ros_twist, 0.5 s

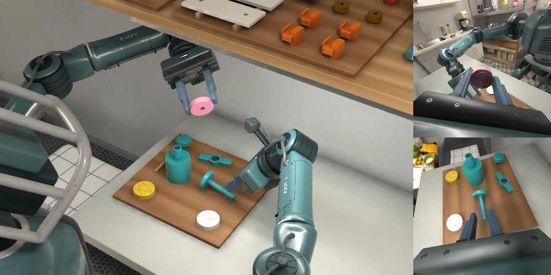R 538 59 68, -20 63 -75, 95 31 1, 25. L 511 140 242, -37 -87 -32, -79 47 -39, 46. Base. Camera -102 -718 1007, 46 63 -63, 80 -60 -1

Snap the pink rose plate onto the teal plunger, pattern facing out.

right_twist: {linear: {x: -0.017, y: 0.058, z: -0.072}, angular: {x: 0.00, y: 0.00, z: -0.01}}
right_gripper: {position: 0.022}
left_twist: {linear: {x: 0.000, y: 0.000, z: 0.000}, angular: {x: 0.00, y: 0.00, z: 0.00}}
left_gripper: {position: 0.037}
cmd_vel: {linear: {x: 0.000, y: 0.000}, angular: {z: 0.000}}
